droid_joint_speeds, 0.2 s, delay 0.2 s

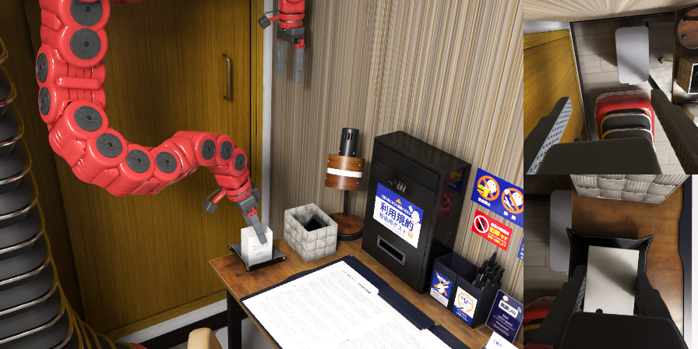R joints -9 -5 22 29 32 -25 31, 460 -205 81, 34 -2 -94, -6 -100 0, 45. L joints 11 31 -15 2 2 -34 19, 706 52 385, 0 0 -100, 0 -100 0, 80. Torso joints 845. Camera -80 -1145 810, 45 77 -46, 87 -50 1

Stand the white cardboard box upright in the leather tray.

[0.00, 0.00, 0.00, 0.00, 0.00, 0.00, 0.00, 0.12, 0.01, 0.00, -0.01, 0.00, 0.00, 0.00, 0.01, 0.00, 0.000]
